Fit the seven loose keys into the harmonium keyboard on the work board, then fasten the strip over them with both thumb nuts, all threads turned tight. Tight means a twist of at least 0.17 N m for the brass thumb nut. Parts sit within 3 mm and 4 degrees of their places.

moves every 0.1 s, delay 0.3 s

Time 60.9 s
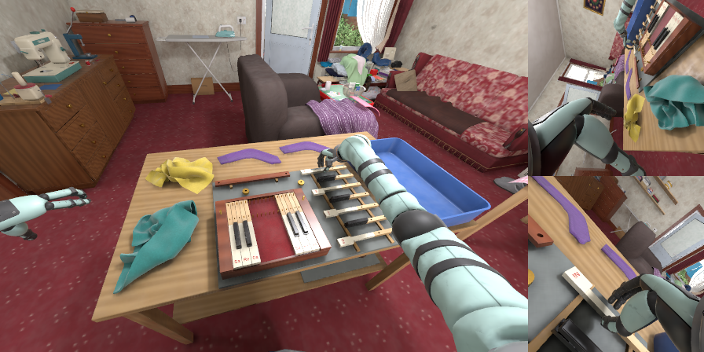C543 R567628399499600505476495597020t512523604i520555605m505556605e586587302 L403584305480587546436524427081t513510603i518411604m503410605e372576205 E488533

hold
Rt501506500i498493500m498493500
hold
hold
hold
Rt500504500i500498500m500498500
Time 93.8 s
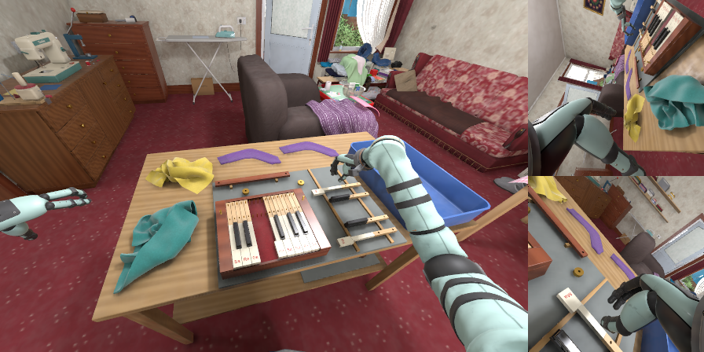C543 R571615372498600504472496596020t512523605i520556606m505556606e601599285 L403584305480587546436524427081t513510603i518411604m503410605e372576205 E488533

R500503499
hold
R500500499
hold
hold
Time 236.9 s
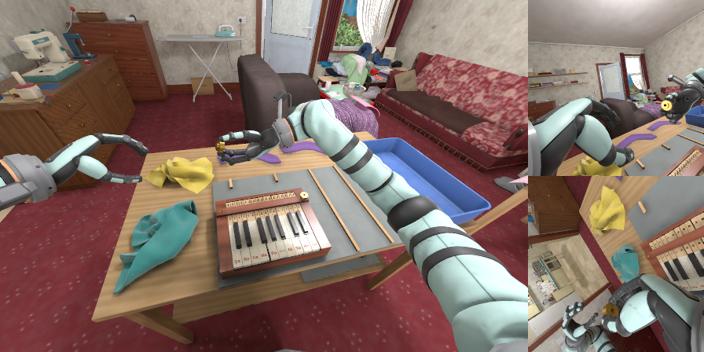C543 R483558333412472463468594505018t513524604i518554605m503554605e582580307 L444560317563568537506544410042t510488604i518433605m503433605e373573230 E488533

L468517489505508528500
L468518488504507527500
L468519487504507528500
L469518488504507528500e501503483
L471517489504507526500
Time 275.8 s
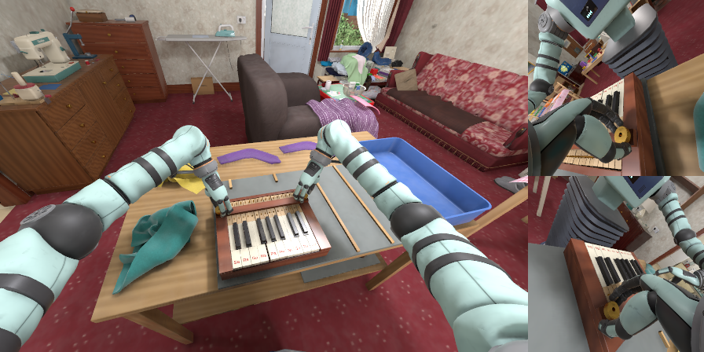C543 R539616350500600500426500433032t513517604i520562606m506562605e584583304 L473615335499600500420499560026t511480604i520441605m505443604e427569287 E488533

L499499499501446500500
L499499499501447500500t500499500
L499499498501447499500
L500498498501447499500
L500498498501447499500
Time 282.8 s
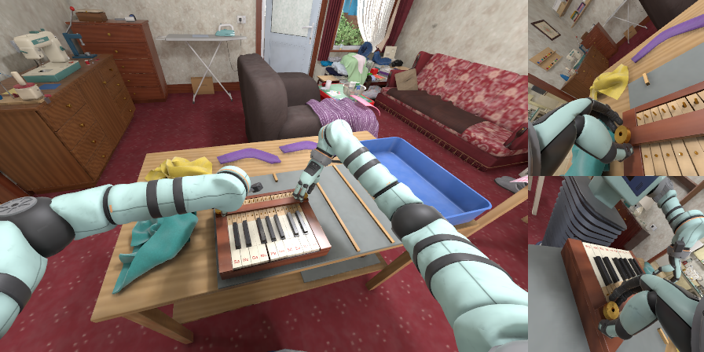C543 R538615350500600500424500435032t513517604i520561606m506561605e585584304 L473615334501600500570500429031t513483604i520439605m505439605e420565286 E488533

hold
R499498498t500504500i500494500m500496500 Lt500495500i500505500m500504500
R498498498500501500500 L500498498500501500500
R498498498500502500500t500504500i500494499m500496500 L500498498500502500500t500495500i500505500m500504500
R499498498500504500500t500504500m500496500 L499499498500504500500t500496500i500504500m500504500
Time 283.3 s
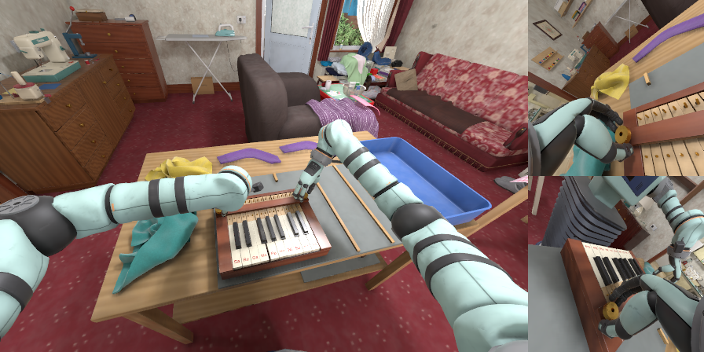C543 R539615350500600500424500435031t513517604i520561606m506561605e585584304 L473615335500600500570500429031t513483604i520439605m505440605e421564287 E488533

R500498499500508500500t500504500i500498500m500496500 L499499499500508500500i500502500m500501500
R500498499500513500500t500504500 L500498499500514500500t501486496i499507498m500506498
R499498498500522500500t501509498i499496499m500497499 L500499498500530500500t502475490i498512496m500510495
R499499498500530500500t502517494i498492497m499493497 L499499499500546500500t503472488i498514495m500512495
R499498498501533500500t502520493i498491497m499491496e512518482 L498499499500554499500i498515495m500512495e462508478
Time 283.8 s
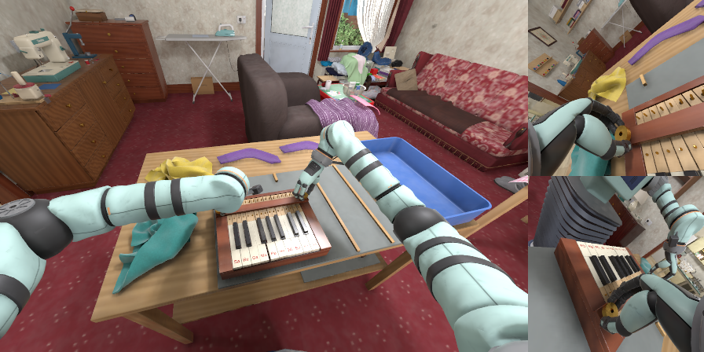C543 R538615350500600500418500443020t513522605i520554605m506555605e586585303 L473615335500600500562500422020t513477605i520445606m505445605e420565286 E488533

R499498498501533500500 L498499499500556499500t502475490
R499498499500533501500t502521492i499491497m500491496 L499499499500555499500t502477491i497514496m500511496
R499498499500533501500t503522491i499490496m500490495 L500499499500555499500t501480493i497511497m500509497
R499498499500533500500t503523491i499488496m500488495e507513485 L500499499500555499500t501484494i497510497m500507497
R499498499500534500500t502522492i498489497m499489496 L500499500500555499500t501487496i498508498m500506498
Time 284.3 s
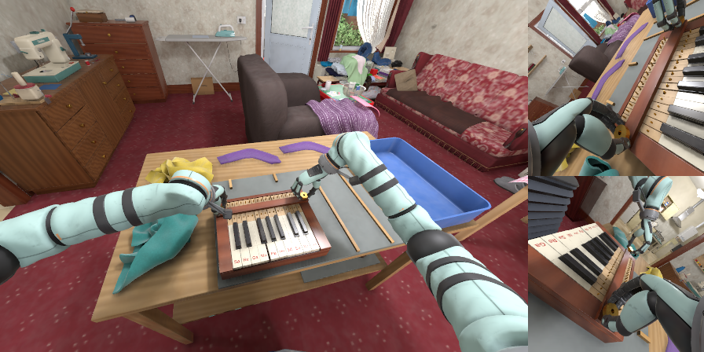C543 R538615350500600500400500497016t513525604i519553605m505554604e594593294 L473615335499600499477499403015t513474604i521446605m505446604e404570277 E488533

R499498498501534500500 L500499500500555499500t501490497i499507498m500505499
R499498498501533500500t502519493i498491497m499490496 L500499499500555499500t501490497i499506498
R499498499500533500500t502516495i499492497m500492497e498507494 L500499499499554499500t501491498i499507498m500504499
R499498499500533500500t502513496i499494498m500493498 L501499498499555499500m500505498
R499498499500533500500t501511497i499495498m500494498 L501499498500555500500t501488497i498508498m500506498
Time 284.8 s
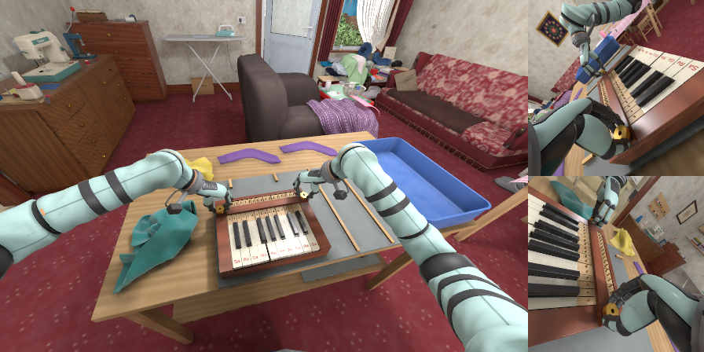C543 R538615350500600500419500559016t512525604i519552605m505554605e599599286 L473615335499600500404499471017t513475604i521445606m505446605e401570275 E488533

R499498499500534500500t501510497 L500499497500555500500t501487496
R499498499500534500500t501509498i500495499m500495498e484508504 L500498497500555501500m500505498
R499498498501531500500t502512497m500494498 L500498497500551501500i499507498
R499498498501519500500t502515495i499493498m499492497 L500498497500532501500
Rt502514496
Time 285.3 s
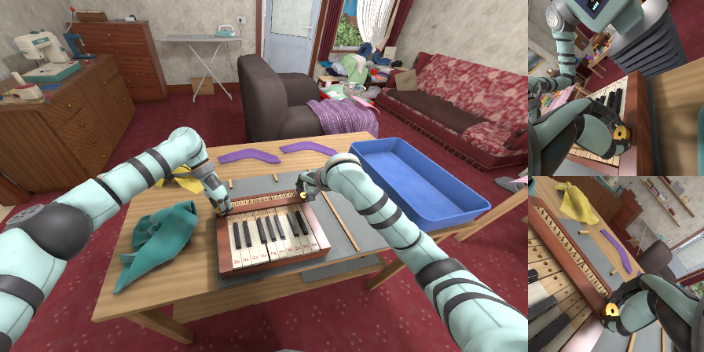C543 R538616350500600500470500595017t512524604i520553605m506555605e597602284 L473615335501600500427501568017t513476604i520446605m505446605e423569286 E488533

Rt502513496i499494498m499493497
Rt502512497 L499498497500500501500
hold
hold
hold
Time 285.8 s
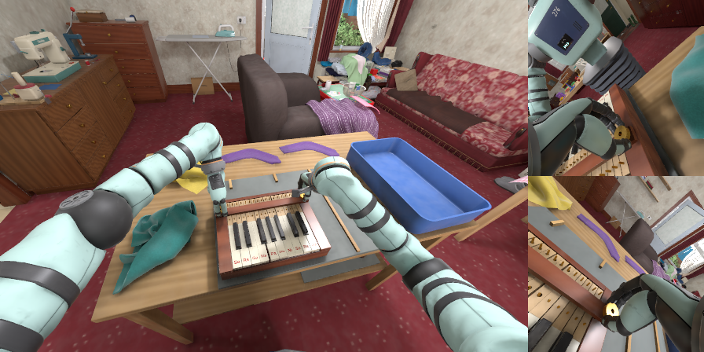C543 R538616350500600501493499600016t512524604i520552605m505555605e592604285 L473615335501600500458500591017t514476604i520446605m505447604e440565290 E488533

hold
R499498498
Rt502511497i498495498m500494498
R498498498
Rt502510497
Rt502512497m500493498 Lt499487496m500504499
Rt502513496i499493498m500492497
R499498498t501507498i500497499m500496498 Lt500493498i499504499m500502499
R500498497t501500500i501500500m500500499 L500498497t501500500i500500501m500500499
R500498497500498500500t500499500i500501500m500501500 L500498497500498500500t501501500i500499500m500499500
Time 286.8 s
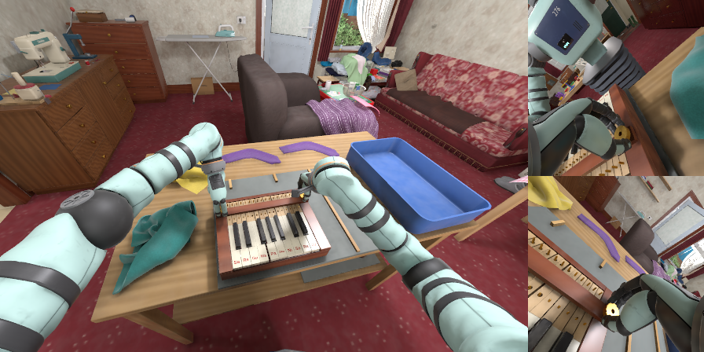C543 R537616350500600501493500600017t512524604i519552605m505555605e592604285 L473615335500600500458500591017t514476604i520446605m505447604e441564290 E488533

R499498498500496500500t500498500i499501500m500501500 L499498498500496500500t500501500i500498500m500498500
R499498498500490500500t500497500i499502500m500501500 L499498498500490500500t500501500i500498499m500497500
R500498498500481500500t500497500i500502500m500502500 L499499498500480500500t500502500i500497500m500497500
R500498499500473500500t500495500i500505500m500505500 L499499498501468500500t500505500i500495500m500495501
R499498499500469500500m500504500e511494499 L499499498501456500500t499504500
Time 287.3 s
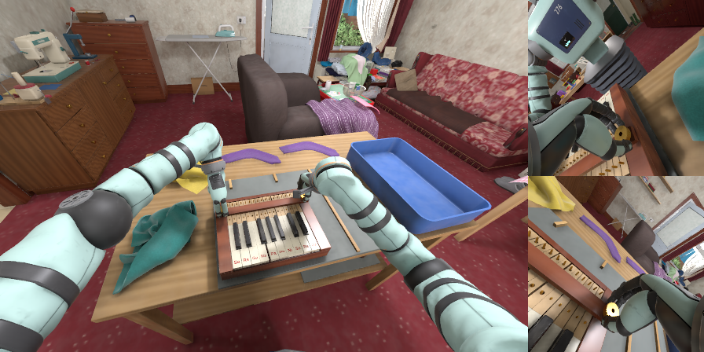C543 R537616350500600501490499599020t512523604i520555605m505557605e593604285 L474615335500600500455500589020t514478605i520444606m505446604e440564290 E488533

R499498499500468500500i500504500m500502500 L498499498500449499500
R500498499500468500500 L497499499500447499500m501498500
R501498499500468500500e500494505 L498499499501446499500
R501498499500468500500 L499498499501446499500
R500498499500468500500 L499498499501447499500
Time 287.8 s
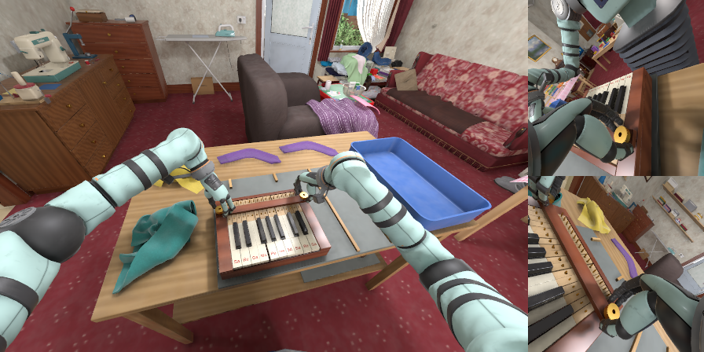C543 R537615350500600500443500582030t512518604i520560605m505562605e599600284 L474615335499600500409499542030t513482605i520439606m505440605e418570284 E488533

R500498499500468500500 L499499498501447499500
R500498500500468500500e488492515 L500498498501447498500
R500499500500468500500 L500498498501447499500
R500499499500468500500 L500498498501447500500
R500499499500468499500 L500498499501446500500
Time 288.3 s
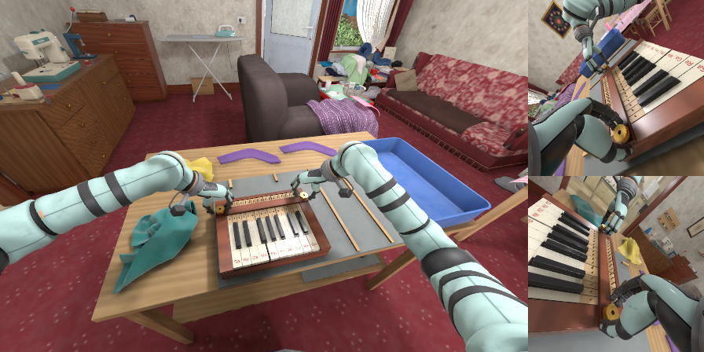C543 R538615350500600500406500534031t512518604i520561605m505561605e599596288 L473616335498600500417498445031t513483605i520438606m506439605e400568275 E488533

R500498499500468499500 L500498499501446500500
R500498499500468500500 L500498499501446501500
R500498499500468500500 L500497499500446501500e540491523
R500498499500468499500 L501497498500446501500
R499497499500475499500 L501497499501459502500
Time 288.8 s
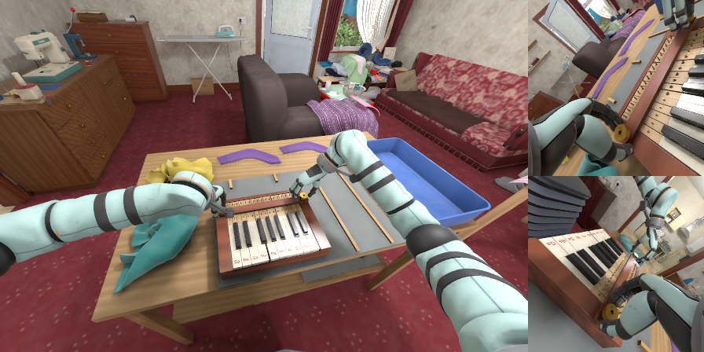C543 R538616350500600500404500473031t512518604i520561605m505561605e592590297 L473616335501600499503499400031t513483605i520438606m506439605e406567279 E488533

R499497499 L500497499501481502500
hold
R499498498500500499500
hold
hold
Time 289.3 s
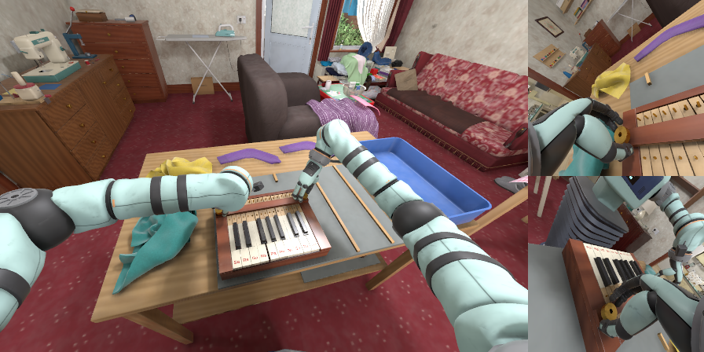C543 R538615350499600500427499432031t512518604i520561605m505561605e585582304 L473615334501600500573500431031t513483605i520438606m506439605e422561287 E488533

hold
R501498500t501503500i500498500m500497500 Lt500496500i500504500m500503500
R502498500500501500500t501505500i500496500m500495500 Lt500494500i500506500m500505500
R501499499501502500500i500496500 L499499498500502500500i500506500
R500499498501504500500t500504500i500495500m500495500 L499499499500504500500t500495500i500505500m500505500
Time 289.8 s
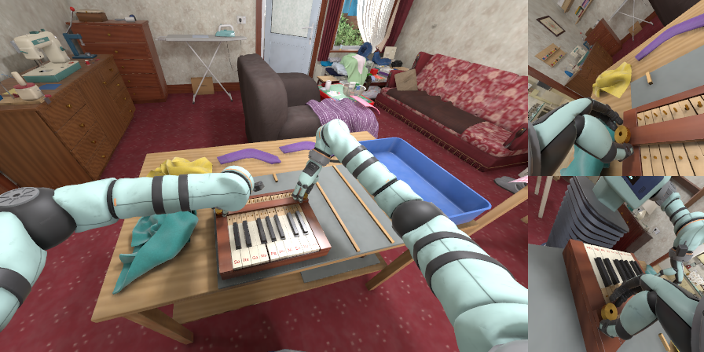C543 R538615350500600500427500432031t512518604i520561605m505561605e585582305 L473615335500600500573500432031t513483605i520439606m506439605e423561288 E488533

R499498498500508500500t500503500i500495500m500496500 L499498499500508500500t500496499i499503499m500502499
R499498499500513500500i500499499m500498499 L500498499500514500500t501485496i499507498m499506498
R499498499500522500500t501512496i499496498m500494497e508514490 L500499499500530500500t502479492i498510496m499508496
R500498498500530500500t502522492i499491497m500490496 L499499499500547500500t501481493m499507497
R499498498500533501500t504526489i499488496m500489495 L498499499500554499500t502480493i498511496m500508497
